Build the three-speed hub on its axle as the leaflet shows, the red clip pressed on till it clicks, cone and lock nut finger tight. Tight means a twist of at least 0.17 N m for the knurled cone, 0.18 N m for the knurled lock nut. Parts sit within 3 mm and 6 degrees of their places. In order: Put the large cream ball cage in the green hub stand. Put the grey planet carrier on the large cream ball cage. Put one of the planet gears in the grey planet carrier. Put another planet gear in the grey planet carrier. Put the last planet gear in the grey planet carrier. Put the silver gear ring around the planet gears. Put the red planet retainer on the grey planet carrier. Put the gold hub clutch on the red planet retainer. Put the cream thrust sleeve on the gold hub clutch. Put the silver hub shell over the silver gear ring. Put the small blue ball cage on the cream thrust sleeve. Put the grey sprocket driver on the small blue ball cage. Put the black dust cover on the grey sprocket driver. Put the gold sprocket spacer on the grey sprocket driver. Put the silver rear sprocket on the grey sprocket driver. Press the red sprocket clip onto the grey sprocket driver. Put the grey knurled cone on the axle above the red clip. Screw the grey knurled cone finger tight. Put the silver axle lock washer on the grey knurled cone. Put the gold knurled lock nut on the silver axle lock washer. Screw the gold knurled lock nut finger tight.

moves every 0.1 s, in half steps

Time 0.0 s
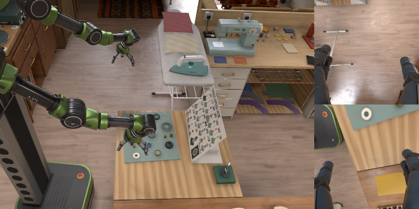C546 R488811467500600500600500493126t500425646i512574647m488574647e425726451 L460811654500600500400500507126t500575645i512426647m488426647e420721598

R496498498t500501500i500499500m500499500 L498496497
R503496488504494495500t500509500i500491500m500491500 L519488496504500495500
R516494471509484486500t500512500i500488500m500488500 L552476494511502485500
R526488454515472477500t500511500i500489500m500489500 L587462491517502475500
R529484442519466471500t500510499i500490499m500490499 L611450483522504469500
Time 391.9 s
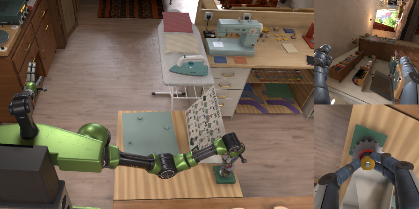C546 R622827465499600500412500453020t500481646i512516647m488520647e530807442 L342772570503468595501595532126t500575645i512426647m488426647e339847468

R497498502499410498500t500496500i500503500m500503500
R497498500499382498500t500495500i500506500m500504500
R499498498502372499500i500506500m500502500
R499496498502368499500i500504500
R499494498503374500500t500506500i500495500m500494500
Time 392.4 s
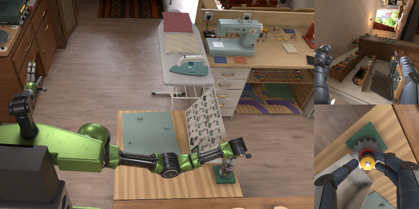C546 R622828465500600499462499407031t500476646i512524647m488523647e534799439 L342772570503468595501595532126t500575645i512426647m488426647e339847468

R497494500503388500500t500506500i500494500
R497494500503402500500t500506500i500494500m500494500
R496496501503430500500t500501500i500494500m500494500
R496496498502478499500i500494499m500499499
R496496498502524499500i500494499m500499499
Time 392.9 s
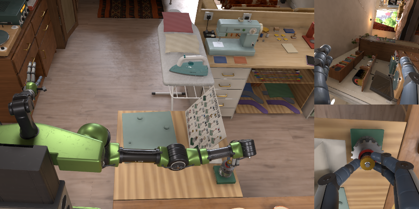C546 R622827465500600500520500402020t500480646i512516647m488518648e540780438 L342772570503468595501595532126t500575645i512426647m488426647e339847468

R497498500502562499500t500505498i500497499m500495498
R497496500500590500500t500509497i500496498m500493498
R497496500500612500500t500510497i500496498m500491498
R497496500502626499500t500509497i500495498
R497496500502632499500t500509497i500494498
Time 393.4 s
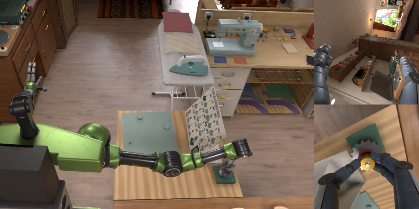C546 R622828465499600499465499406017t500482645i512515647m488517647e535798438 L342772571503468595501595532126t500575645i512426647m488426647e339847468

R497496500502636499500t500510497i500493498m500491497
R497496500502630499500t500508497i500495498m500493497
R497496500500594497500t500503499i500498499m500498499
R498496501500546497500t500499500i500501500m500501500
R498496501500482497500t500498500i500502500m500502500
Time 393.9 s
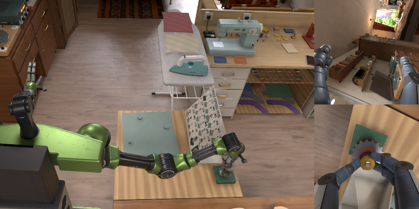C546 R622828465500600500412500453019t500481646i512516647m488518647e529807442 L342772570503468595501595532126t500575645i512426647m488426647e339847468

R498496501499428498500t500497500i500503500m500503500
R497496500500392500500t500496500i500504500m500504500
R497498500500374500500t500496500i500507500m500505500
R499496498502368499500
R497496500502370499500t500505500i500495500m500494500
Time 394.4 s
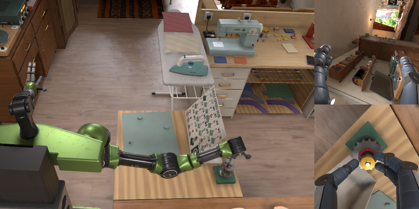C546 R622828466499600499454499411030t500476646i512523647m488523647e533800439 L342772570503468595501595532126t500575645i512426647m488426647e339847468

R497496500504382499500i500494500
R497496500503396500500
R497496500503410500500t500505500i500494500m500498500
R497496500503452500500t500501500i500494500m500499499
R496496498502502499500i500494500
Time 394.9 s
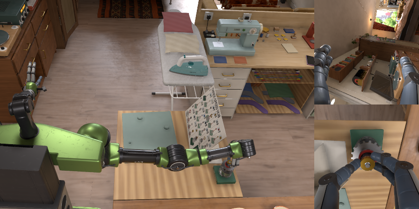C546 R622827466500600500519500402019t500481646i512516648m488519648e540780438 L342772570503468595501595532126t500575645i512426647m488426647e339847468

R496496498502544499500t500505498i500497498m500494498
R496496498500578500500t500509496i500495497m500491497
R496496498500602500500t500511496i500495497m500490497
R496496498500620500500t500509497
R496496498502630499500t500510497i500494498
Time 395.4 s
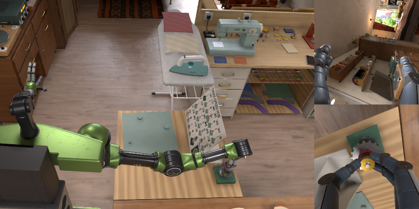C546 R622828465500600499473499404017t500482645i512514647m488518647e535796438 L342772571503468595501595532126t500575645i512426647m488426647e339847468

R497496500502634499500t500511496m500490497
R497496500502636499500t500512495i500493497m500489496
R498494501502614496500t500506498i500496499m500494499
Rt500499500i500501500m500500501
R497494502500514497500t500498500i500502500m500501500
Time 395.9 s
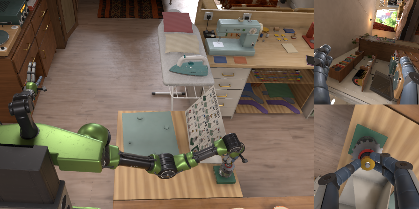C546 R622828465500600500413500451018t500482645i512515647m488519648e530807442 L342772570503468595501595532126t500575645i512426647m488426647e339847468

R497496502500454500500t500497500i500503500m500502499
R498498501500408500500t500496500i500503500m500503499
R499498498500382500500t500495500i500506499m500505499
R498498497502372499500i500506499m500503500
R497496500502368499500t500498500
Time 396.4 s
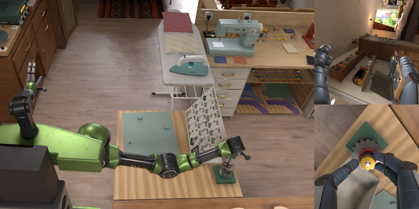C546 R622828465499600499447499415030t500476645i512522646m488523647e533802439 L342772570503468595501595532126t500575645i512426647m488426647e339847468

R497496500503374498500t500505500i500496500m500495500
R497494500504388499500t500505500i500496501
R497494500503402500500t500505500i500496500m500494500
R497494500503430500500t500505500i500495500m500494500
R496496498502478499500t500501500i500495500m500499500
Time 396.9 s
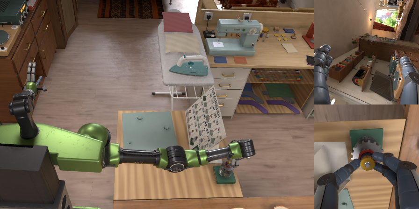C546 R622828466500600500516500401021t500481646i512519647m488518647e540782438 L342772570503468595501595532126t500575645i512426647m488426647e339847468

R496496498502524499500i500495500
R496498498500562500500i500498500
R499498498500590500500t500506498i500498499m500494498
R497498500500612500500t500510497i500497499m500492498
R497498500502626499500t500511496i500495498m500491497
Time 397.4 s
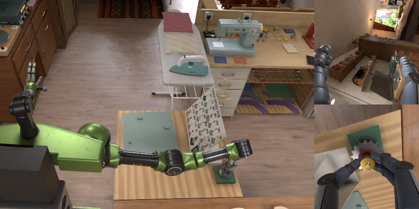C546 R622827465500600499481499402018t500481646i512515647m488518647e536794438 L342772570503468595501595532126t500575645i512426647m488426647e339847468

R496496498502632499500t500511496i500494498m500490497
R496496498502636499500t500512496
R497496500502630499500i500493497m500490497
R497496500500598497500
R498496501500558497500
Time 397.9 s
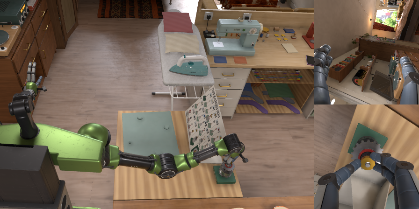C546 R622828465499600500414499448017t500482645i512515646m488517647e530807441 L342772570503468595501595532126t500575645i512426647m488426647e339847468

hold
hold
hold
hold
R497496502500496500500t500508497i500495498m500492497
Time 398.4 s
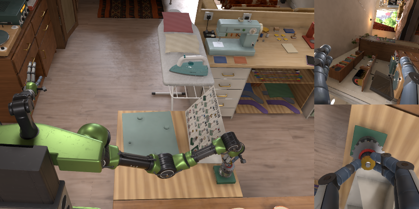C546 R622828465500600500409500458017t500483645i512516646m488517647e529807442 L342772570503468595501595532126t500575645i512426647m488426647e339847468

R497496502500486500500t500503499i500498499m500497499
R497496502500454500500t500499500i500501500m500501500
R496496501500418500500t500498500i500502500m500502500
R496496501500388500500t500497500i500503500m500503500
R497496500500374500500t500496500i500503500m500505500
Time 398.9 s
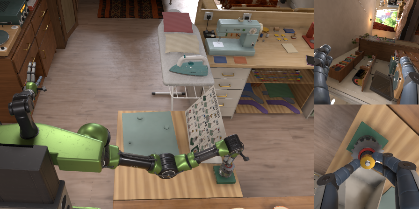C546 R622828466499600499433499426023t500480645i512519647m488520647e531805440 L342772571503468595501595532126t500575645i512426647m488426647e339847468

R499496498502368499500t500495500i500504500
R499496498502370499500t500504500i500496500m500494499
R499496498504382499500t500505500m500494499
R497496500503396500500m500494500
R497496500503410500500i500495500m500499500
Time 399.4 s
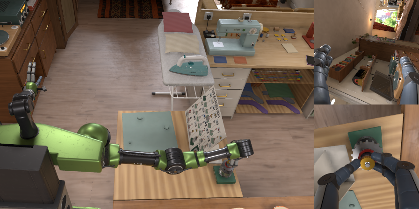C546 R622828465500600499505499400019t500481646i512517647m488518647e538789438 L342772570503468595501595532126t500575645i512426647m488426647e339847468

R497496500502452499500t500499500i500495500
R497496500502502499500t500502499i500499499m500497499
R497496500502544499500t500507498i500497498m500494498
R497496500500578500500t500511496i500494497m500491497
R496496498500602500500t500508497i500496498m500492497
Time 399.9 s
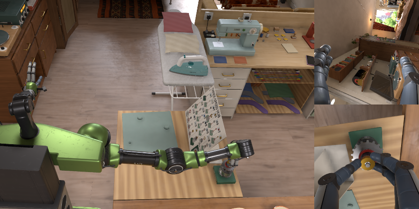C546 R622828465500600499496499400017t500483645i512515646m488518647e538788438 L342772571503468595501595532126t500575645i512426647m488426647e339847468

R498496497500620500500
R498496497502630499500i500496499
R497496500502634499500i500495499
R497496500502636499500t500509497i500495498m500492497
R497496500502614499500t500504499i500497499m500496499
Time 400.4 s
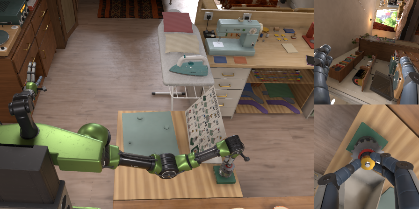C546 R622828465499600500423499437017t500482645i512515646m488517646e531804440 L342772570503468595501595532126t500575645i512426647m488426647e339847468

R498496501500572497500t500500501i500500499m500501500
R498496501500514497500t500498500i500502500m500502500
R498496501499452498500t500497500i500503500m500503500
R497496500500408500500t500496499i500504500m500503500
R497496500500382500500m500504500
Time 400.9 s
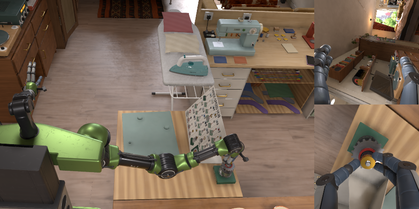C546 R622827465499600499427499431025t500479645i512519646m488521647e530806441 L342772570503468595501595532126t500575645i512426647m488426647e339847468

R496498498502372499500i500503500m500502500
R497496500502368499500t500498500i500503500m500501500
R497496500502374499500t500503501i500496500m500495500
R497496500503388500500
R497496500503402500500t500504500m500495500
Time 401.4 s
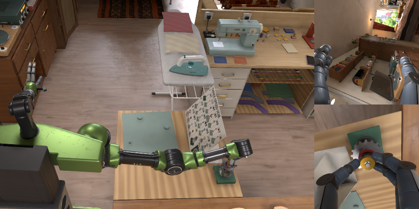C546 R622828465500600499499499400022t500480646i512518646m488519647e537791438 L342772570503468595501595532126t500575645i512426647m488426647e339847468

R497496500503428500500t500505500i500496500m500498500
R496494498503476500500t500503500i500495500m500500499
R496496498502524499500t500502499i500499499m500497499
R496496498502562499500t500506497i500496498m500493498
R496498498500592500500t500510496i500494497m500491497
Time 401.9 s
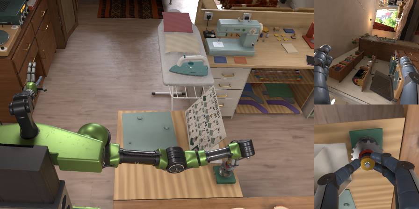C546 R622828465500600500502500400018t500482645i512516646m488518647e539786438 L342772570503468595501595532126t500575645i512426647m488426647e339847468

R496496498500612500500t500507497i500496498m500493498
R496496498502626499500i500496499m500493498
R497496500502632499500t500508497i500496499m500492498
R497496500502636499500t500509497i500495499
R497494500502630499500t500507498i500496499m500494498
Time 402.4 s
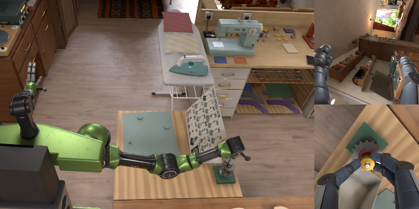C546 R622828465499600500429499430018t500482645i512515646m488518647e532803440 L342772570503468595501595532126t500575645i512426647m488426647e339847468

R498494501500594497500t500502499i500499499m500498499
R497494502500546497500t500499500i500501500m500501500
R497496502500482497500t500498500i500502500m500502500
R497496502499430498500t500497500i500503500m500503500
R497498500500394500500t500497500i500503500m500503500
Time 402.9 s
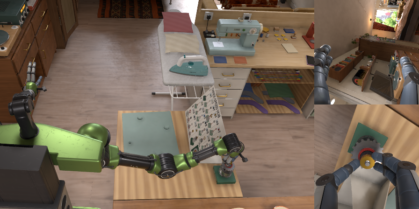C546 R622827465500600499422499437024t500479645i512519646m488520647e530806441 L342772570503468595501595532126t500575645i512426647m488426647e339847468

R499498498500376500500t500497500
R499498498502370499500t500499500i500501500
R499496498503370498500t500504500i500497500m500495500
R497494500504380499500i500496500
R497494500504394499500i500496500m500495500
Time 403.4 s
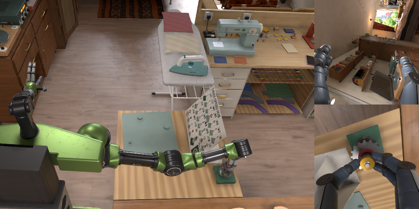C546 R622828465500600499493499400021t500480645i512518646m488518647e536793438 L342772570503468595501595532126t500575645i512426647m488426647e339847468

R497494500503410500500t500499500i500496500m500495500
R497496500503452500500t500501499i500499499m500498499
R497496500502502499500t500506498i500497499m500496498
R497496500502546499500t500509497i500495498m500493497
R497496500500578500500i500494498
